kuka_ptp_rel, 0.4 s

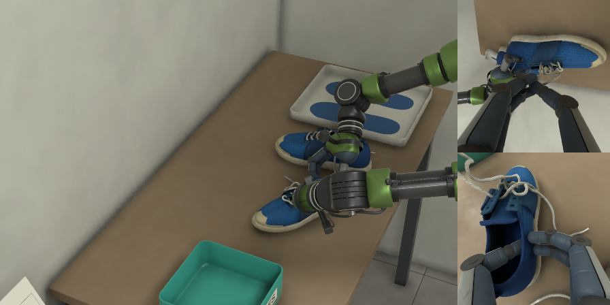R joints -13 13 49 57 -78 11, 497 37 47, 36 55 -75, 82 -57 -2, 1, tips 0 -15 127, 12 1 126, -12 6 128. L joints 18 -14 91 47 -41 -162, 463 165 135, 31 -78 -54, 80 52 -29, 0, tips 0 1 144, 12 -3 148, -12 -1 146. Torso joints 822. Base. Camera 23 1438 1213, 37 -72 -59, -89 -45 -1

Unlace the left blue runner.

R: GRIP(0.0)
L: PTP_REL {A1 1.94, A2 -0.13, A3 -0.40, A4 1.59, A5 -0.53, A6 -1.07}
L: GRIP(0.5)
